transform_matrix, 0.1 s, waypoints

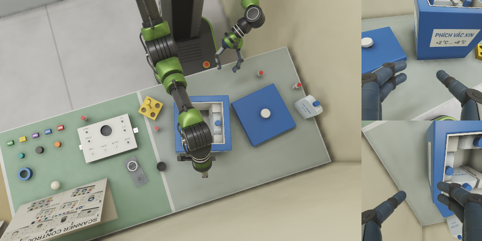R 786 -98 292, 2 17 -98, -99 15 0, 52, tips 0 -35 145, 12 34 146, -12 34 146. L 410 102 159, 77 -28 -58, -34 -94 0, 50, tips 0 34 145, 12 -34 147, -12 -33 147. Base. Camera 775 -197 1350, -14 4 -99, 21 98 1
right matrix: -0.149 -0.989 0.021 0.786 -0.974 0.151 0.172 -0.098 -0.173 0.005 -0.985 0.292; gripper: 0.052; thumb: 0.000 -0.035 0.145; index: 0.012 0.034 0.146; middle: -0.012 0.034 0.146
left matrix: 0.545 -0.340 0.766 0.410 -0.194 -0.940 -0.280 0.102 0.816 0.004 -0.578 0.159; gripper: 0.050; thumb: 0.000 0.034 0.145; index: 0.012 -0.034 0.147; middle: -0.012 -0.033 0.147
base: 0.000 0.000 0.000

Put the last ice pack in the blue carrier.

right matrix: -0.149 -0.989 0.022 0.786 -0.974 0.151 0.171 -0.098 -0.172 0.004 -0.985 0.292; index: 0.012 0.035 0.146; middle: -0.012 0.035 0.146
left matrix: 0.552 -0.327 0.767 0.410 -0.191 -0.945 -0.266 0.102 0.811 0.001 -0.584 0.160; gripper: 0.051; thumb: 0.000 0.034 0.146; middle: -0.012 -0.034 0.146
base: 0.001 0.003 0.231
